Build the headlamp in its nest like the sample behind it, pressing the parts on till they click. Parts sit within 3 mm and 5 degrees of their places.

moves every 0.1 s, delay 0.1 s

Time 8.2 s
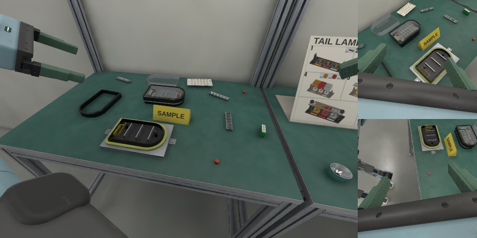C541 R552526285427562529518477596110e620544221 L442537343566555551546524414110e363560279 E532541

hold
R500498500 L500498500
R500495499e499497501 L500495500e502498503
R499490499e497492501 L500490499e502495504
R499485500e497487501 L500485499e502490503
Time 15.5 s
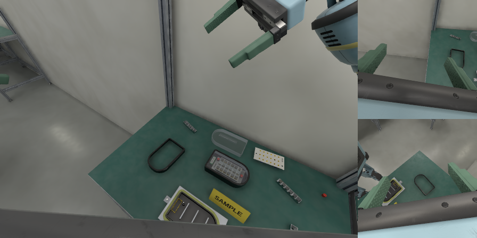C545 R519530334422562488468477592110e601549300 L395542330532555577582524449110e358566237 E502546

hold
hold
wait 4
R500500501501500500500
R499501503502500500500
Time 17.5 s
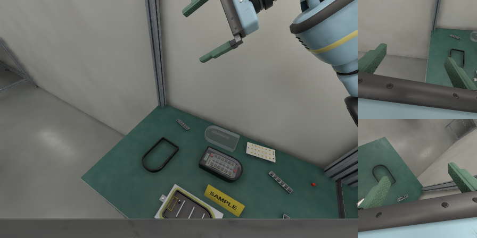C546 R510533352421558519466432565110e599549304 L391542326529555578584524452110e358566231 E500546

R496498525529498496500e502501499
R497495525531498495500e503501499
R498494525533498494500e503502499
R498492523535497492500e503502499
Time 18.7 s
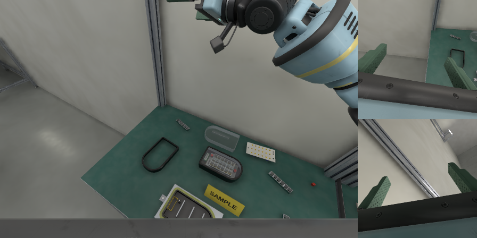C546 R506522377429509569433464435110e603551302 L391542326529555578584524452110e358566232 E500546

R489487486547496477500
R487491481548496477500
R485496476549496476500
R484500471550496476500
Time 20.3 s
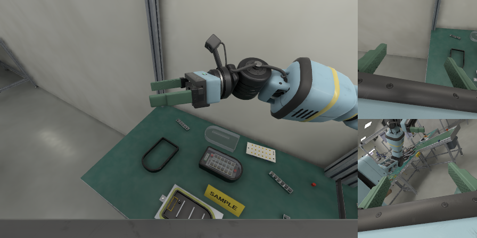C546 R489556313404512476479520596110e612554296 L391542326529555578584524452110e358566231 E500546

R523559466541474491500e504501497
R528558470539472491500e504501497
R532556475535471491500e504501497
R535554479532470492500e503501497
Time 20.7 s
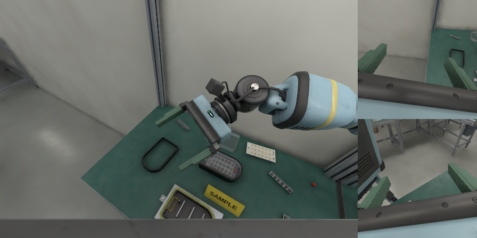C546 R499581298421545458442470576110e614555294 L391542326529555578584524452110e358566231 E500546

R538550483530469492500
R540546486527468492500
R541542490523468492500
R542538494520469492500
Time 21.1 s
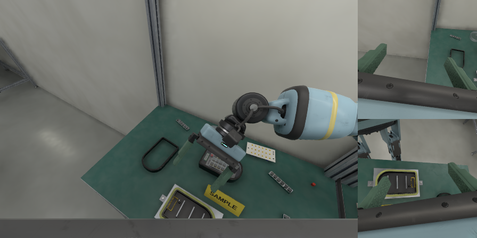C546 R514601292446569452416456531110e616556293 L391542326529555578584524452110e358566232 E500546

R542533497518469492500
R542529499516470492500
R541525501513471492500
R539521502511473491500
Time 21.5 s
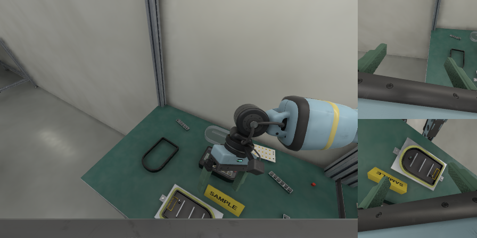C546 R535617290480588457410466472110e618556291 L391542326529555578584524452110e358566231 E500546

R536517503509474491500e502502498
R534514504507476491500e502503498
R532511505506478491500e502502498
R530508506505479492500e502501499
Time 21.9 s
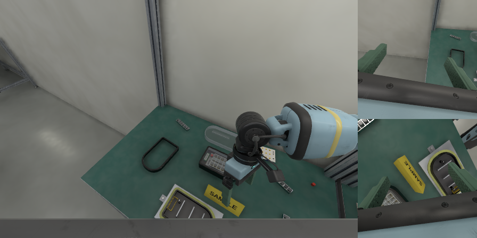C546 R549624291504593465423481440110e619557291 L391542326529555578584524452110e358566232 E500546

R527506506503481492500e502500499
R524504505502483492500e501501499
R521502505502485493500e501500498
R519503504501487494500e501501499
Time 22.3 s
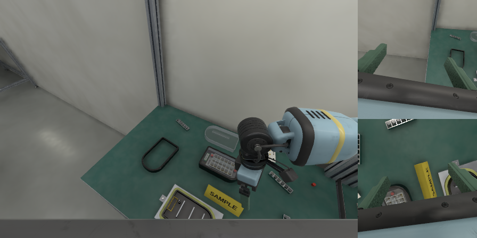C546 R561626294524594474442493419110e620557290 L391541326529555578584524452110e358566231 E500546

R516501504501489494500e501501499
R513500504501491495500
R510499503501492496500
R508500502500494496500
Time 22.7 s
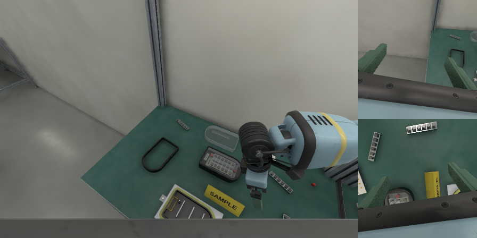C546 R569627296537591482458499409110e620557289 L391542326529555578584524452110e358566231 E500546

R506500502500496497500
hold
R501500500500499500500
hold
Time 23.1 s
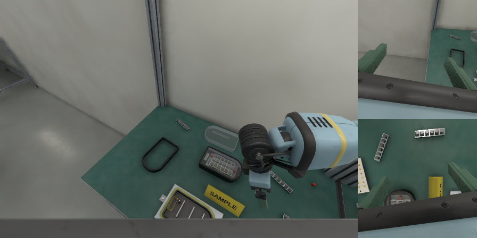C546 R571627296541590484463500407110e620557289 L391542326529555578584524452110e358566231 E500546

hold
R503502504500508499500e499495502
R507503509500517498500e499493502
R509504513499525496500e500497500
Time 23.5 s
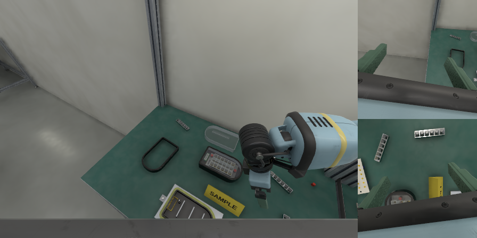C546 R571627297540590482459500409110e620556289 L391542326529555578584524452110e358566232 E500546

R511505515499531496500e501502499
R511506517500534495500e501504498
R511506517501535494497e501505498
R510504518502535494500e501502498
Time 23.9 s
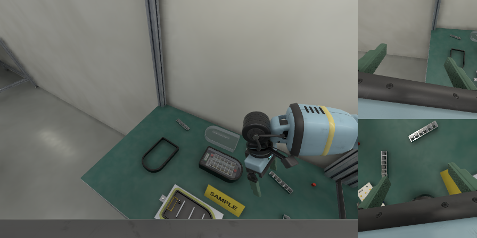C546 R576630303534587464424503435110e621556289 L391542326529555578584524452110e358566231 E500546

R510506517502535494494
R510505519502535494500
R510505520503535494496
R510506519504534493500
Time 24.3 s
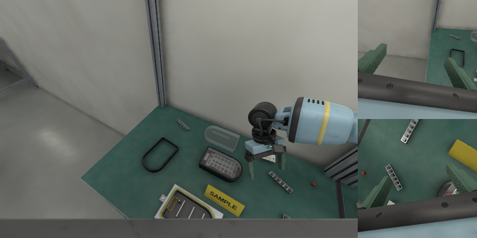C546 R581632312517585451402514490100e621558288 L391542326529555578584524452110e358566231 E500546

R510505519505534493497
R510505520506534493500
R510506521506534493496
R510506522506534492500e503498497
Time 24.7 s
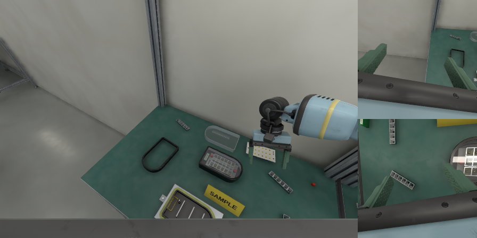C546 R585634321501588452412523541093e623559286 L391542326529555578584524452110e358566232 E500546

R511506522507534492497e504497497
R512506523508534492500e505498496
R512507523509534492500
R512507524509533491500
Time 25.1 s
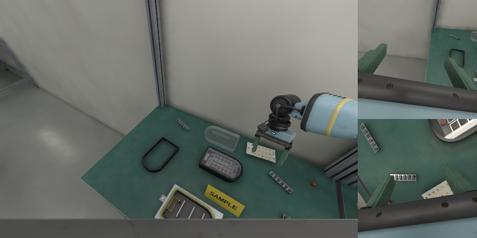C546 R590637331490593464448526581090e625558285 L391542326529555578584524452110e358566231 E500546

R513508525509533491500
R514509526510533491500
R516510526511532490497
R517511528511531490497
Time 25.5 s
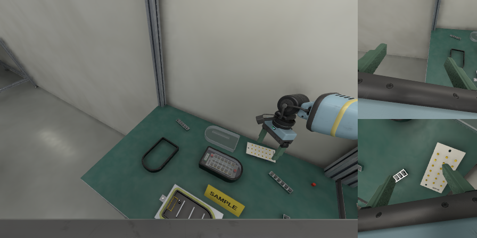C546 R596641342491598483497517599089e625559284 L391542326529555578584524452110e358566231 E500546

R517513528511529491500
R514514523508521494500
R511513517505512496500
R506507510
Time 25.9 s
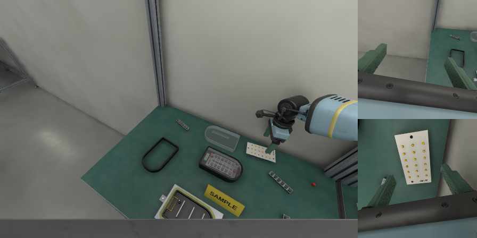C546 R603647352499600498535502594087e622562286 L391542326529555578584524452110e358566231 E500546

R501502503501501499500
hold
hold
R496507494499500501500
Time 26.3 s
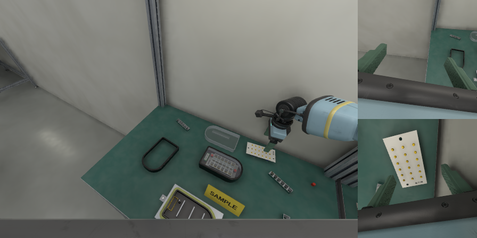C545 R604647354500600500537499593086e622562287 L391542326529555578584524452110e358566232 E500546

R492514487499501501500
R492520488
R496522494
R499523498e493508505
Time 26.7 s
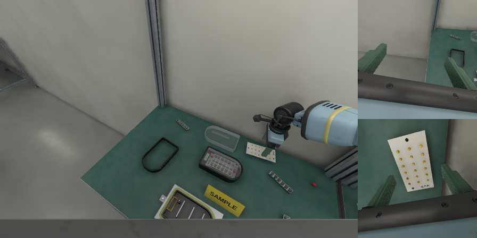C546 R601653350500600500538500592087e623564285 L391542326529555578584524452110e358566231 E500546

R500520500e493507505
R500511500
hold
hold
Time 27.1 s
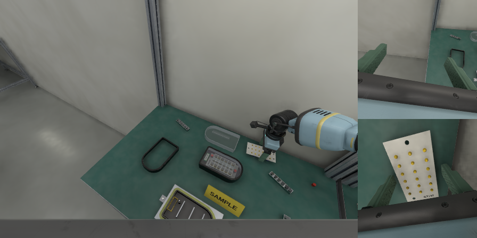C546 R601661349500600499538501592087e620567286 L391541326529555578584524452110e358566231 E500546

hold
R499500500500500500494
hold
R500500500500500500494
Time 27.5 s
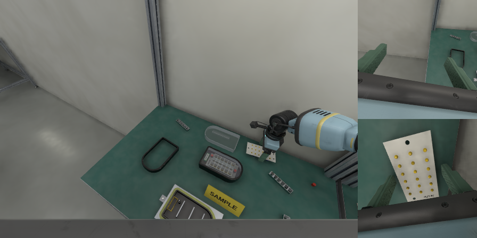C546 R601661349500600499538501592081e620567286 L391541326529555578584524452110e358566231 E500546

hold
R500500500500500500494
hold
R500500501500500500494
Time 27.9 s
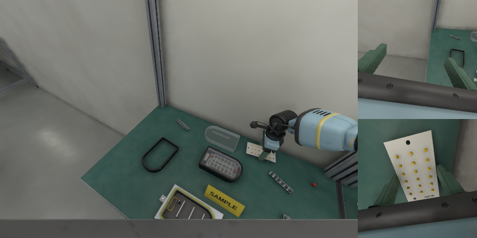C546 R601661349500600499538501592071e620567287 L391541326529555578584524452110e358566231 E500546

hold
R500498500
R500488499
R498478499500498500494
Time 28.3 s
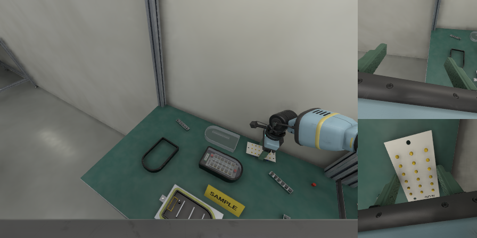C546 R601660349500600499538501592069e620567287 L391541326529555578584524452110e358566231 E500546

R489476492500490500500
R478479484500479500500
R472485479499471500500
R469489478499466500500
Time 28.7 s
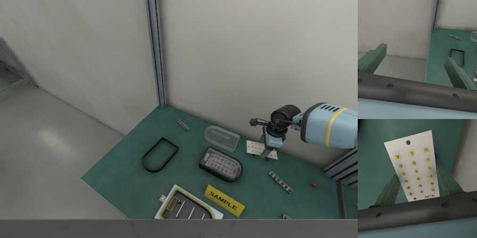C546 R594650345500600500517500599069e625561284 L391541326529555578584524452110e358566231 E500546

R468492478500464500500
R469494478500464500500
R469496478499464500500e497495504
R469497479499464500500e495495506
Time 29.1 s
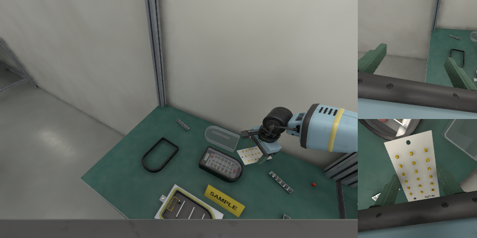C546 R581647335500600499464501593069e625559284 L391541326529555578584524452110e358566231 E500546

R469496479500464500500e494497506
R470498478500464500500e494499507
R469498479500464500500e492499509
R469499478499464500500e490500510
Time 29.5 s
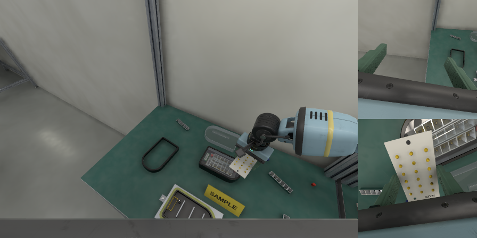C546 R569646327500600500424501565069e624558286 L391542326529555578584524452110e358566231 E500546

R469497479500464500500e488499511
R469499478500464500500e486500512
R469500477500464500500e484500513
R468500478500464500500
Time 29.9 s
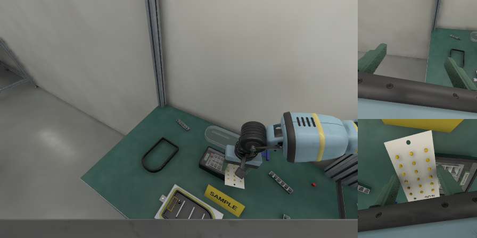C546 R553645316501600500400501509069e617558292 L391541326529555578584524452110e358566231 E500546

R468501477499464500500
R467501477499464500500
R466501477500464500500
R465501475500464500500
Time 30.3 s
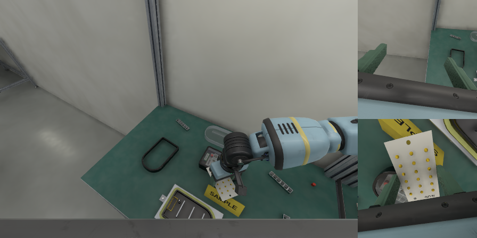C546 R539646307501600500411501455069e606559299 L391542326529555578584524452110e358566231 E500546

R464502474500466500500
R464503475500469500500
R470504479500478501500e467503512
R478504485499487501500
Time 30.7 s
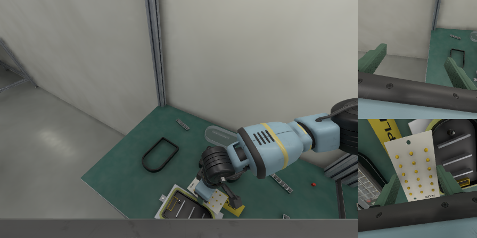C546 R524647296501600500443501418069e591560306 L391542326529555578584524452110e358566231 E500546

R489502492
R497500497500499500500
R500500500
hold
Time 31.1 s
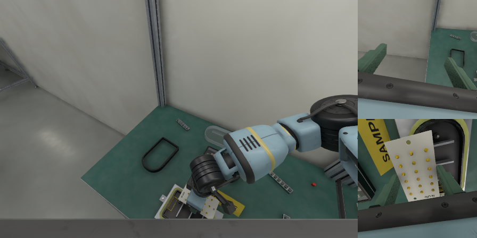C546 R520648293500600500449500414069e588561306 L391542326529555578584524452110e358566231 E500546

R499500499
R494499492
R489500485
R485501481500501499500
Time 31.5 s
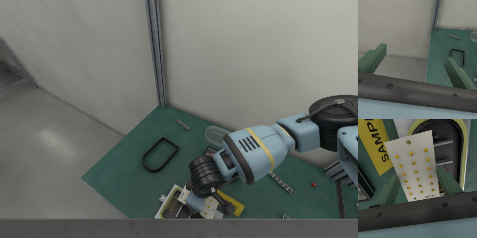C546 R518648291500600500449500414069e585562307 L391542326529555578584524452110e358566231 E500546

R484503480
R489507486
R495511493
R499513498
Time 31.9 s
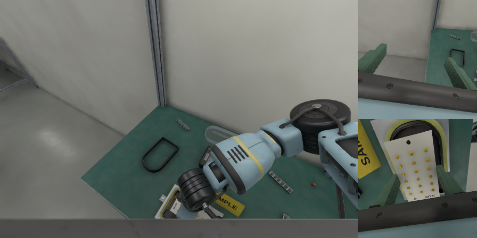C546 R513649284501600500448501415069e579566308 L391542326529555578584524452110e358566231 E500546

R500513499
R500512500
R500511500
R500506500
